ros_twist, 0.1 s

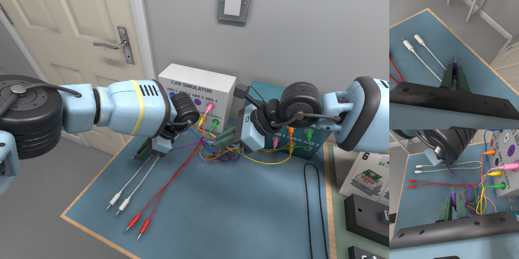R 514 -66 139, 19 64 -75, 96 -27 1, 11. L 541 166 47, -12 65 -75, 98 19 1, 11. Base. Head 0 46. Camera 195 1 515, 70 0 -72, 0 -100 0

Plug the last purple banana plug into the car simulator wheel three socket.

right_twist: {linear: {x: -0.013, y: -0.265, z: 0.154}, angular: {x: 0.01, y: -0.01, z: -1.18}}
right_gripper: {position: 0.000}
left_twist: {linear: {x: 0.049, y: -0.129, z: 0.203}, angular: {x: -0.03, y: -0.03, z: -1.44}}
left_gripper: {position: 0.000}
cmd_vel: {linear: {x: 0.000, y: 0.000}, angular: {z: 0.00}}
head: {pan: 0.00, tilt: 0.00}
